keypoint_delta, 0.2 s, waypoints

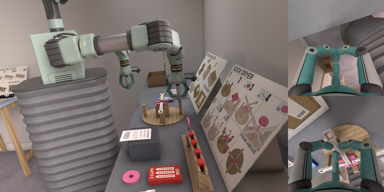R 139 341 934, 0 100 1, -91 0 -40, 17, tips 0 -16 132, 16 8 132, -13 6 131. L -142 323 1195, 0 100 0, 13 0 -99, 0, tips 0 8 133, 7 -4 134, -7 -3 134. Base. Camera 431, -4 31 95, 99 12 0

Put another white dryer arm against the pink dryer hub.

R502511500483501497509500509t500502499i494497497m504500498 L500500500501500495499500504t500497498i495503497m505502497 B500500500
